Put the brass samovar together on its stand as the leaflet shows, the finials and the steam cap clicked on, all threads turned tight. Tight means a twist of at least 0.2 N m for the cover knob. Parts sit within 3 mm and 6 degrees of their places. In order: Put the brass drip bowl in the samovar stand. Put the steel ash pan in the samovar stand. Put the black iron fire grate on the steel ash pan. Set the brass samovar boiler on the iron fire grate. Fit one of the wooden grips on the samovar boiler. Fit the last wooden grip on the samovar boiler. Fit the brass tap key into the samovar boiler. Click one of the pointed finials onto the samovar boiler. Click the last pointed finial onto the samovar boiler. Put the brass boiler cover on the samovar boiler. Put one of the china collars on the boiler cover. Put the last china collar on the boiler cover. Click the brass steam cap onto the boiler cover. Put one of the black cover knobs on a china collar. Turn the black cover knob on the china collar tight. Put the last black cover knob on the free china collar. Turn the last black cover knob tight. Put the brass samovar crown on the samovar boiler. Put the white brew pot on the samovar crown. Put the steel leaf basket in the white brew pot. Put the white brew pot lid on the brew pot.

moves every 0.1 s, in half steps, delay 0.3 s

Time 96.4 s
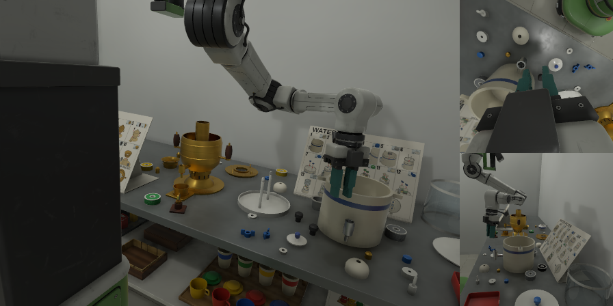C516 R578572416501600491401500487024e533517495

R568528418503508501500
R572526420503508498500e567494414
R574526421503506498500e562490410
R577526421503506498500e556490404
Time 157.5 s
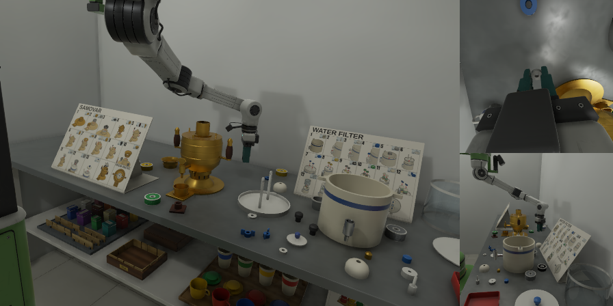C516 R529597554500600500504500400020e454512533

B487476500
B490482500
B494489500
hold
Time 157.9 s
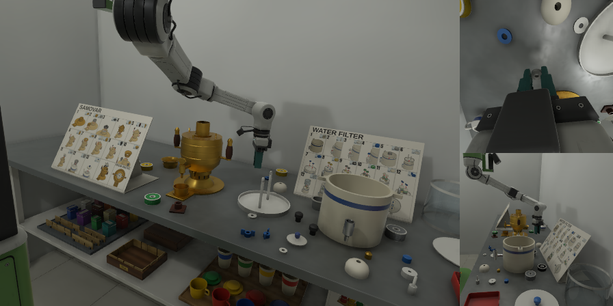C516 R540597539500600500504500400020e465512518

R498500501499500498500
hold
hold
hold
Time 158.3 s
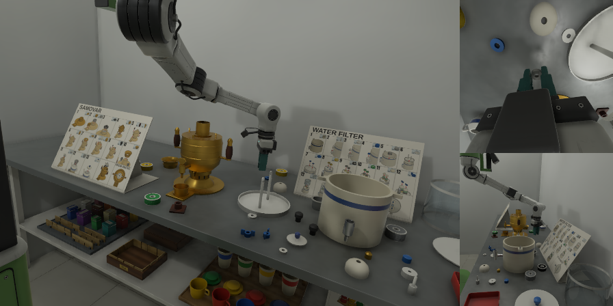C516 R543597534500600500504500400020e468512513

R483480500
R463460499
R444438500
R433426498
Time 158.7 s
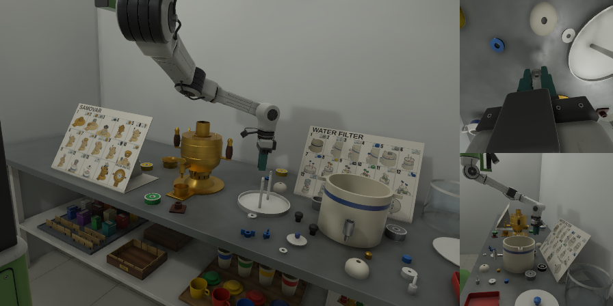C516 R543597534500600500504500400020e467512513

R424416499e413456518
R421414498e413452514
R421414498e415454507
R421416498e419454502
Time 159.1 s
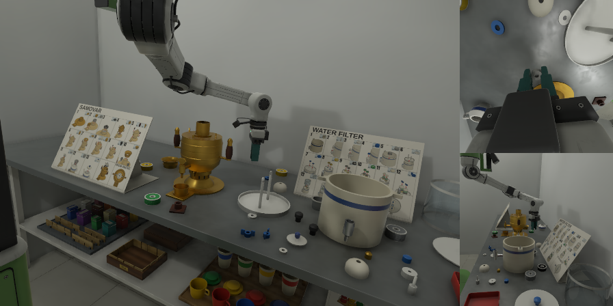C516 R532585534501600500504500400020e453507516

R421416498
R420416497
R420416497
R417420499
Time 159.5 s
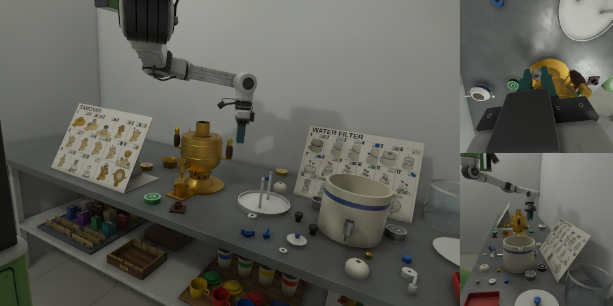C516 R516567533501600500504500400020e435497518

R408434497
R398450497
R394470498
R397494498
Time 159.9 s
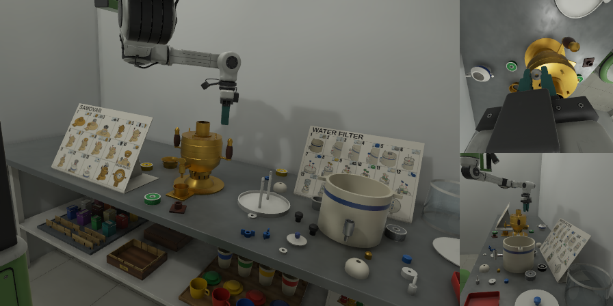C516 R498550533501600500504500400020e417489515

R408522497
R426544498
R456552499
R483546500
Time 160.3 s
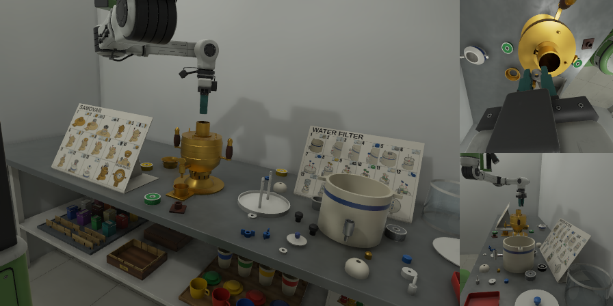C516 R477543532501600500504500400020e398486505

R497528499
hold
hold
hold
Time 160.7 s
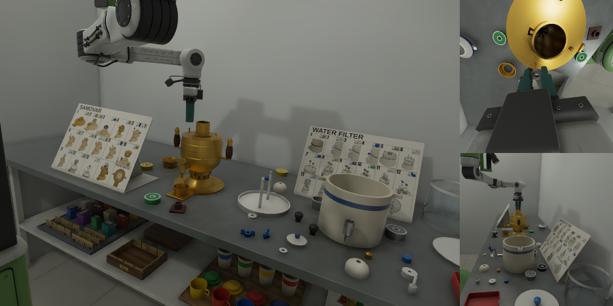C516 R466553532500600500503500400020e391492498

R501504502
R501510504501500502500
R502514503
R501514502
R500512500
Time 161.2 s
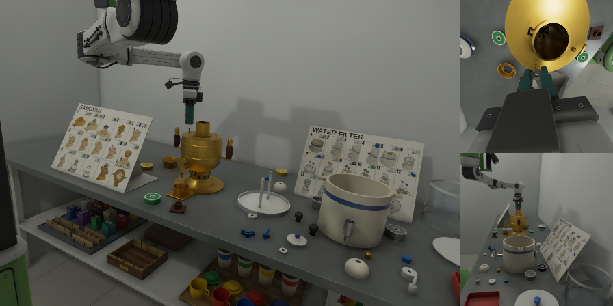C516 R466555532500600500504500400020e391493498

R500508500
R500508500
R500508500
R500506500
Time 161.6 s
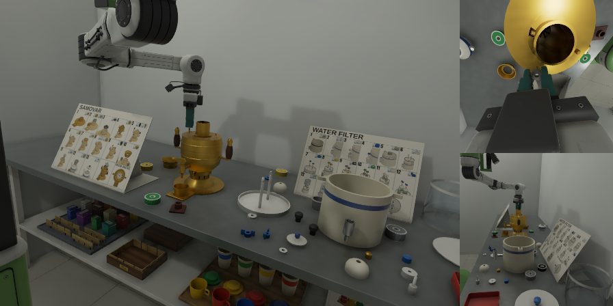C516 R466558533499600500504500400020e391494498

R500504500
hold
hold
hold
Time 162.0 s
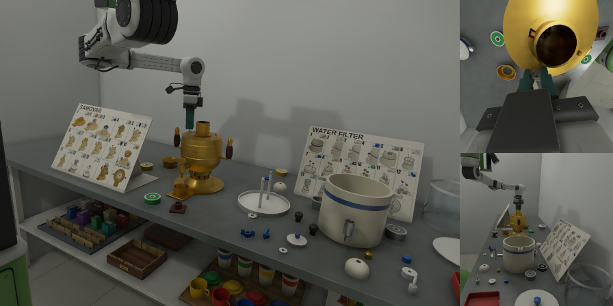C516 R466559533500600500503500400020e392495498

R499504498
R499510498
R499512498
R500510500e500500500
R500510500e501498502
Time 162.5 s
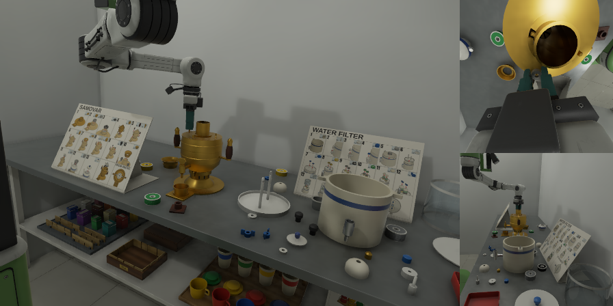C516 R466560533500600500504500400020e392496498

R500510500
hold
R500502500500500500510
hold
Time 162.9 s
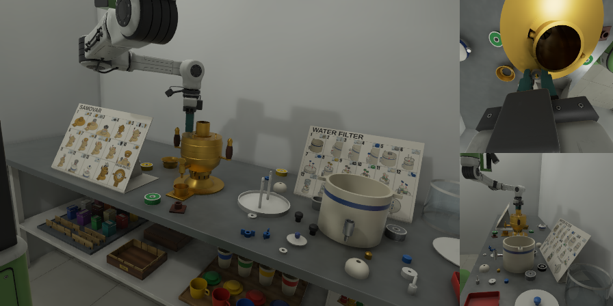C516 R466562533500600500503500400020e392496498

hold
hold
hold
hold
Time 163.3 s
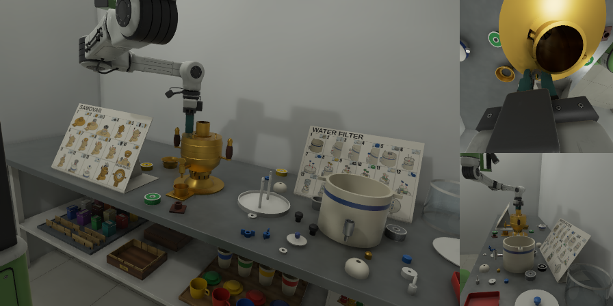C516 R466563533500600500504500400024e392496498

R499476498
R501452497
R504428495
R510418486500498500507
R527426465500492500500e507462514
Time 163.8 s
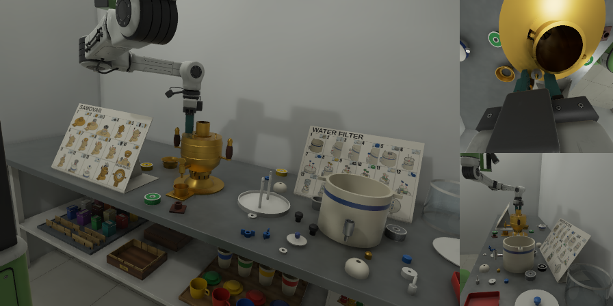C516 R466562533500600500503500400030e392496498

R544446443500486500500e519470521
R555468425500482500500
R561482419500480500500
R568500426497480499500
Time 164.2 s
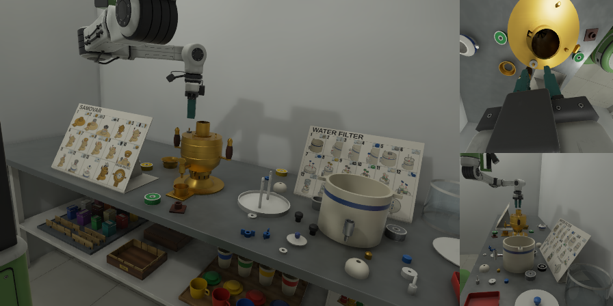C516 R469546529500600501506501400033e392488500

R575514439497482499500
R580530447500482500500e579526540
R584540449500480500500e585528539
R585546447500480500500
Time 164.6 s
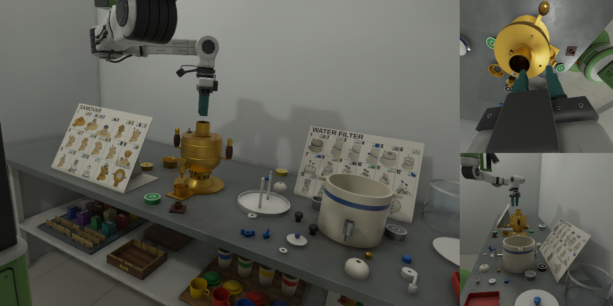C516 R482542513500600501520501402037e400488506

R582548443499480498500
R577548439499480498500
R572548436500480500500
R569550431500480500500
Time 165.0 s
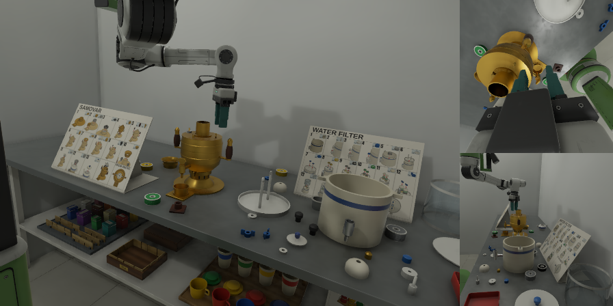C516 R499550502499600500534501406037e418494514

R565550426500480500500e587548496
R560550422501480497500e584546488
R555548418501480497500e581548480
R549548416500480500500e580552474
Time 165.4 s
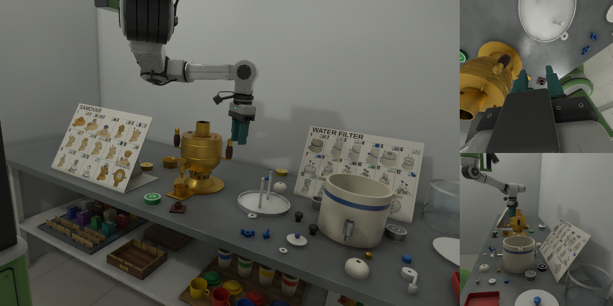C516 R515561489499600500547500412037e438505516

R545550413500480500500e575554468
R541550411499480498500e569554462
R535550410499480498500
R530550406500480500500
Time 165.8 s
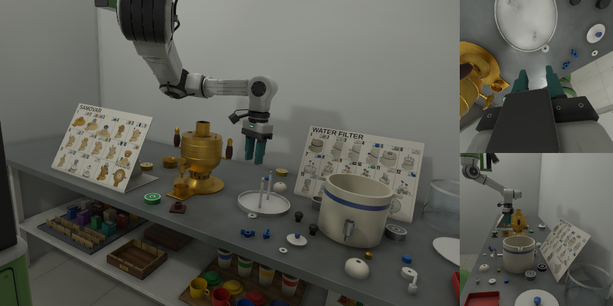C516 R527571471499600500560500420037e456516513

R526550404500480500500
R527548406501480497500
R532548410501480497500e555544438
R538550411500480500500e558538436
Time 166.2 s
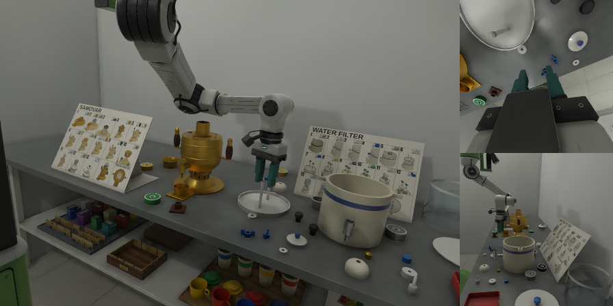C516 R535582452499600500572500430037e471527503

R540550417500480500500e554536434
R535548435499482498500e538530442
R528546456499486498500
R517544479499488498500
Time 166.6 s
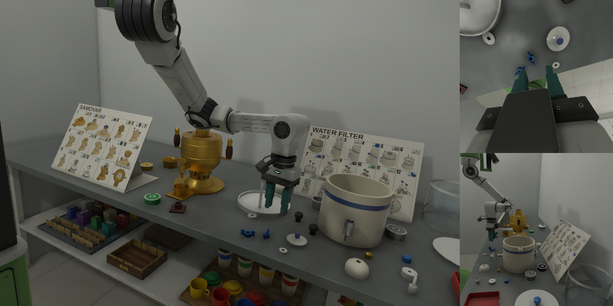C516 R542593433500600500581500442037e483537490

R507540493499492498500
R502526499499496498500
hold
hold
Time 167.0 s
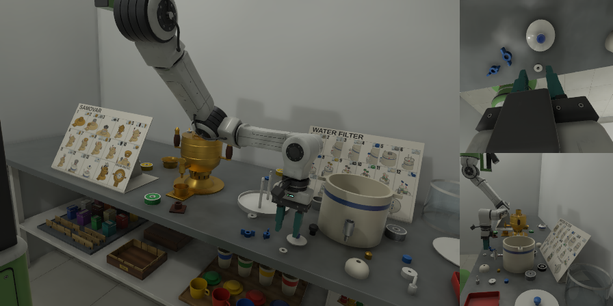C516 R548605422500600500588500452037e488544479

hold
R494512492
R490524485
R490530485503500501500
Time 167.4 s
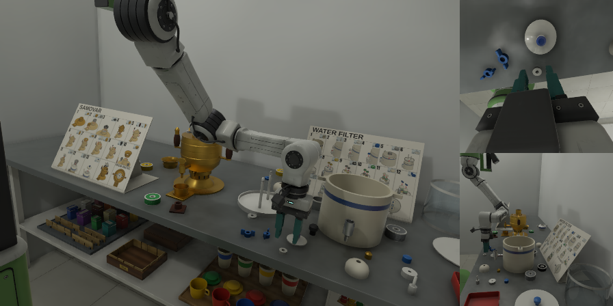C516 R548607422500600499588500453037e487544479

R493530490
R497526495500500500500
R499518498
R501510502
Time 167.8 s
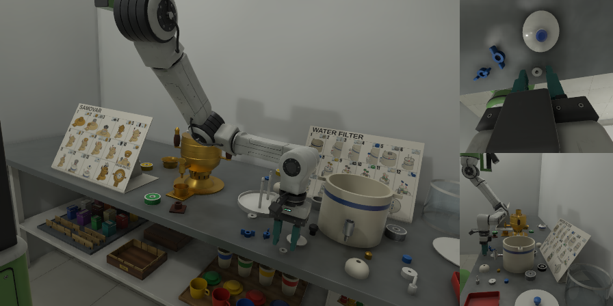C516 R547612420500600501588500453037e487546477

hold
hold
R500498500500500500463
hold
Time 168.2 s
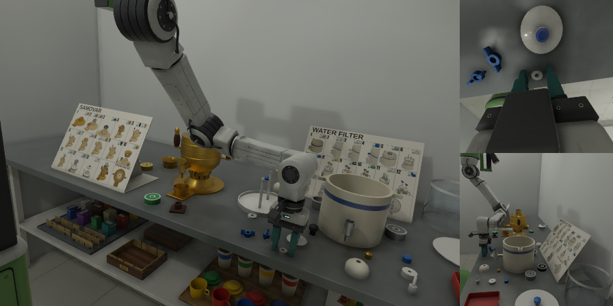C516 R546616419500600500588500453037e486547475

hold
hold
hold
hold
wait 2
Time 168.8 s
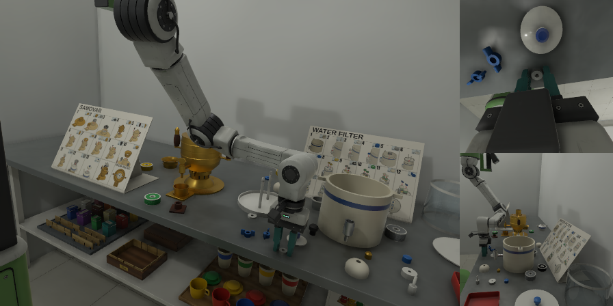C516 R547615419500600500588500453023e486547475

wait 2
R499482498e506492508
R499462498e509488513
R500438500e511484516
R500424500e513482515
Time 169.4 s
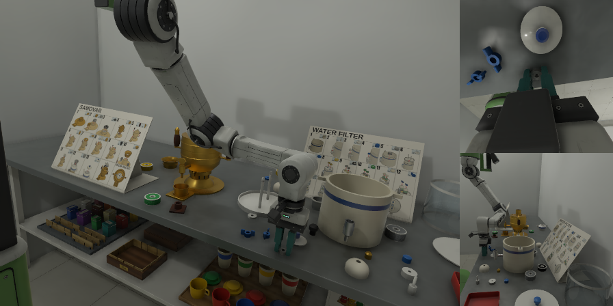C516 R546614419500600500588500453021e486547476

R500430500e515482514
R500450500
R500474500
R500490500
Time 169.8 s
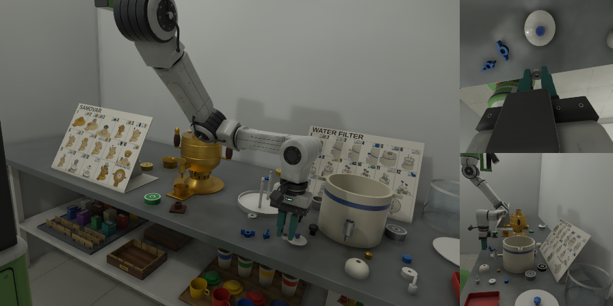C516 R546602419500600500588500453021e488544479

hold
hold
B499497500
B496489500
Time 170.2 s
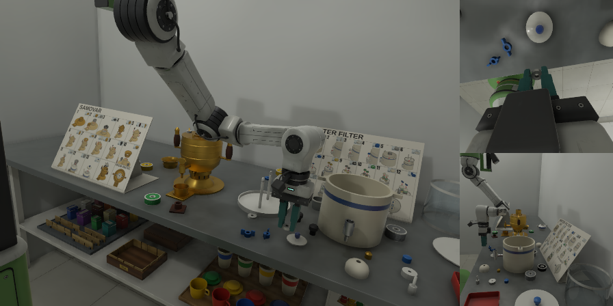C516 R546597419500600500588500453021e490542480

B492480500
B489471500
B487465501
B486461501
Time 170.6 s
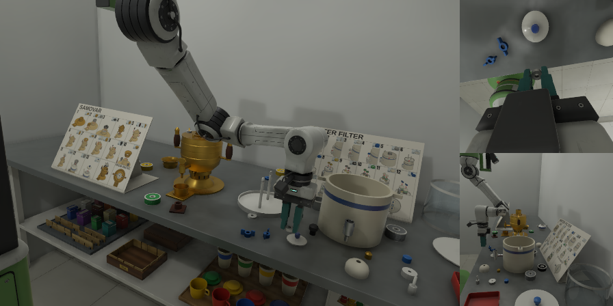C516 R549597417500600500588500453021e491542478

B485461500
B486464500
B489470501
B492479501
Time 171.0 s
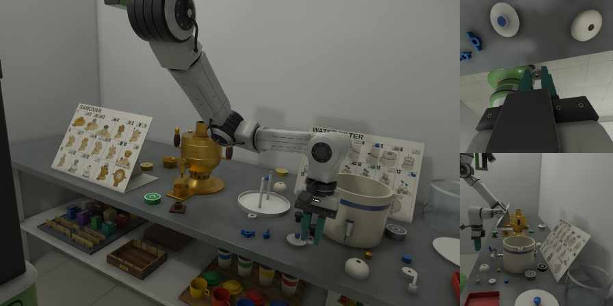C516 R560597404500600500588500453021e502542466

B496489500
hold
hold
hold
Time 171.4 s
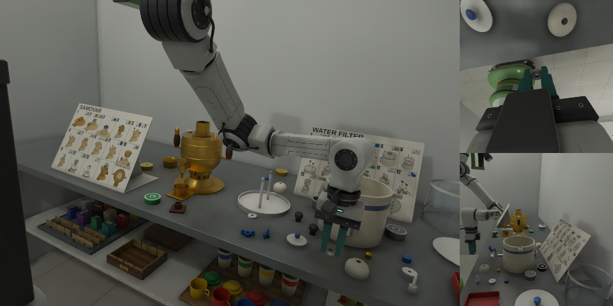C516 R568597395500600500589500453021e510542456

hold
hold
R489492520500496500500
R477484540500490500500
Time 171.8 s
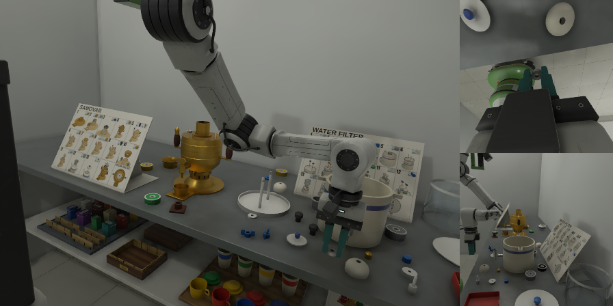C516 R568597395500600500588500453021e511542455

R468474566500486500500
R462468582500482500500e437488550
R467466593500480500500e435480554
R473466599501480502500
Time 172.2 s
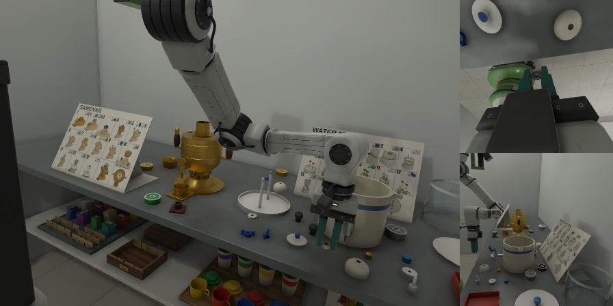C516 R564594403500600500591500459021e504542460

R477464601499480503500
R477464601501480502500e445460550
R472464597500480500500e446446556
R466464596500478500500e438454547
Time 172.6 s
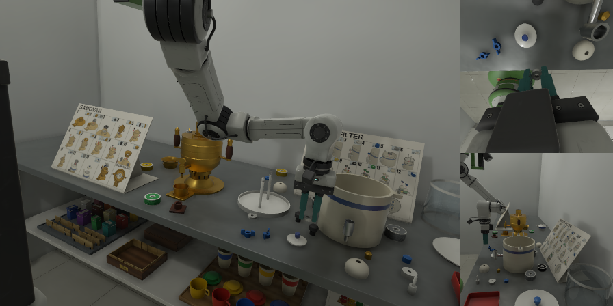C516 R558586423500600500596500473021e490538470

R458464594500478500500e428468532
R454464592501480502500e424474523
R446464588501480502500e422474517
R442466586500480500500e419454524
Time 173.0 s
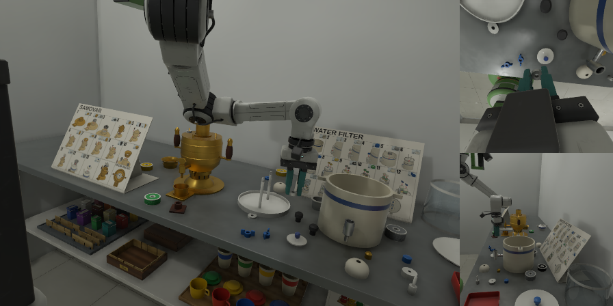C516 R550579444500600500599500488021e476529480

R437464582500480500500e418442525
R432464578498480501500e415448514
R426464572498480501500
R424464569500478500500
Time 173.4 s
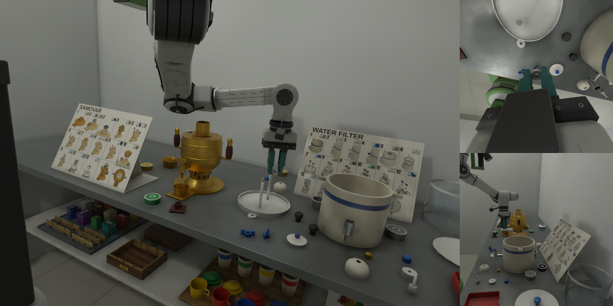C516 R538571462500600500600500503021e459520485

R424464569501478502500
R426464570501480502500e424468484
R430464575500480500500e431464484
R435464578500480500500
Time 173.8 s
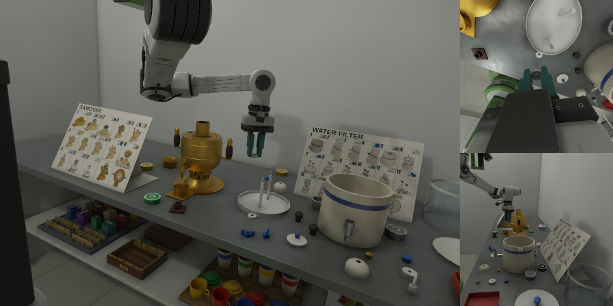C516 R524564476500600500599500517021e444515484

R440466582501480502500
R443468587501480502500
R446470591500480500500
R447472589500480500500e476470497
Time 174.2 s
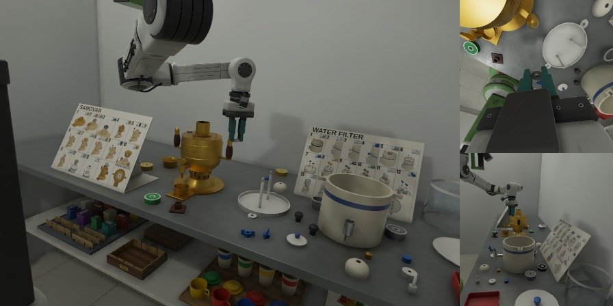C516 R509557492500600500595500531021e429508480

R454480578500482500500e482474498
R461490563503484501500e489484498
R477512540503486501500e495500496
R489524520500490500500
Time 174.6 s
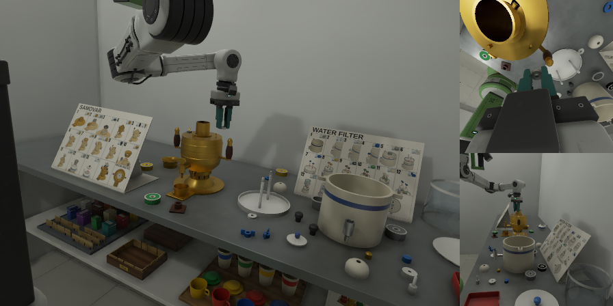C516 R498551511500600499589500545021e423502478

R497520507500494500500
hold
hold
hold
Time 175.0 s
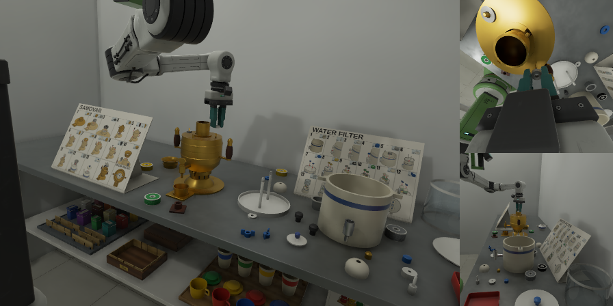C516 R493553518500600500585500553021e422501478

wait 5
R501506497
R499514496
R498516497
R499514498
R500512500
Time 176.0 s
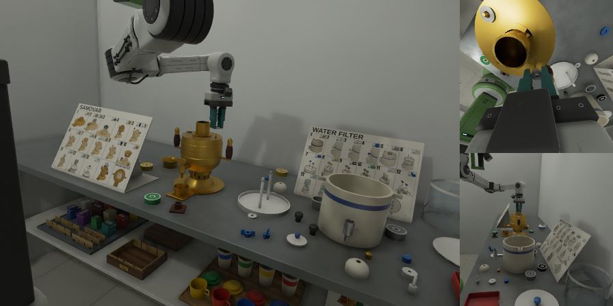C516 R493555518500600500585500553021e422503477

R500510500
R500508500
R500508500
R500506500
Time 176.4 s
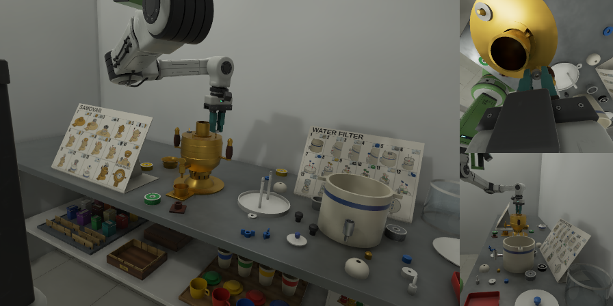C516 R493558518500600500585500553021e422504477

R500504500
hold
hold
hold
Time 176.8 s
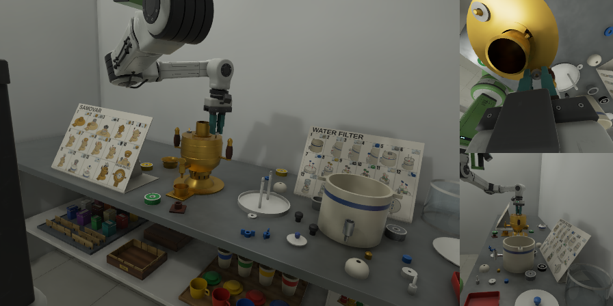C516 R493559518500600500585500553021e422505476

R500504500
R500508500
R500510500
R500510500
R500510500
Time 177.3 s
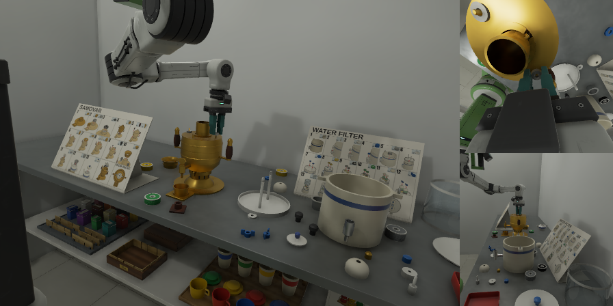C516 R493560518500600500585500553021e422506476

R500510500
hold
R499502498500500500510
R499500498500500500509
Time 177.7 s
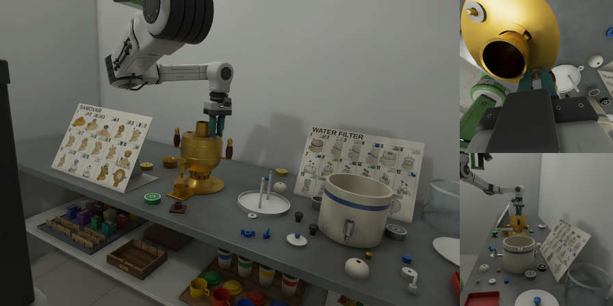C516 R493562518500600500585500553021e422507476

hold
hold
hold
hold
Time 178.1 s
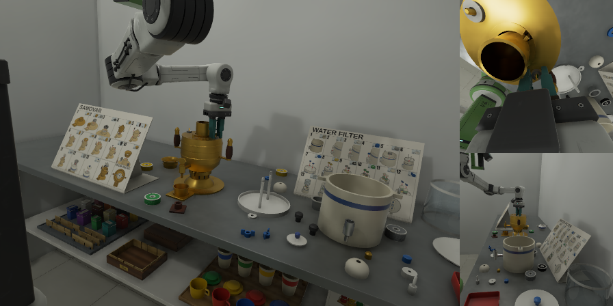C516 R493563518500600500585500553021e422507476

hold
hold
R502476499
R505456497500500500504
R519454485501502502500e503472515
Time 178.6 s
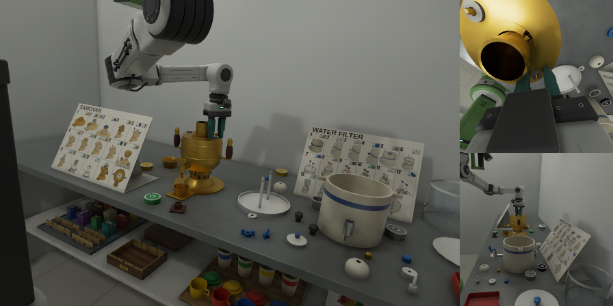C516 R493563518500600500585500553030e422507476

R535464469502502503500
R557474449504502502500
R572484436504504502500
R581496427504506502500e554506529
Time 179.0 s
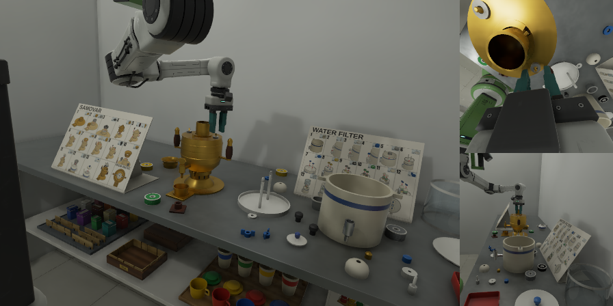C516 R495556517500600500585500553030e422504477

R585504425505504504500e561490536
R582510425505504504500e568480539
R582512425504504502500e579492533
R582514425504504502500e587508528
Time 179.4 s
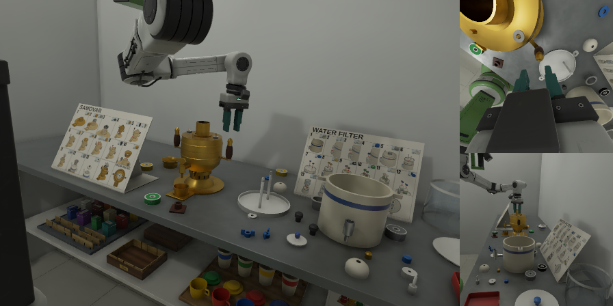C516 R511553502497600504586500550034e434503485

R583512426506504501500e598510523
R583512426506506501500e602488525
R582512425504506502500e613484520
R582512425504504502500e613498510
